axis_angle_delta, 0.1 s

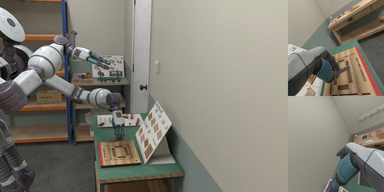R 701 -212 1435, 83 34 -43, 39 -92 2, 119, tips 21 -14 152, 30 130 154, 6 130 155. L 767 -73 925, 1 -3 -100, -51 86 -3, 0, tips 21 -49 153, 33 -66 154, 9 -68 154. Base. Camera 956 -1736 1729, -2 95 -30, 100 3 3

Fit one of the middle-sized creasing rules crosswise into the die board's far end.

right position: 0.0 0.0 0.0; rotation: 0.52 -0.23 0.82 0.1; thumb: 0.0 0.0 0.0
left position: 1.9 -5.2 -0.3; rotation: -0.08 -0.12 -0.99 7.8; gripper: 0.0; thumb: 0.1 -0.7 -0.2; index: -0.1 0.5 -0.2; middle: 0.0 0.3 -0.1
base: 0.0 0.0 0.0
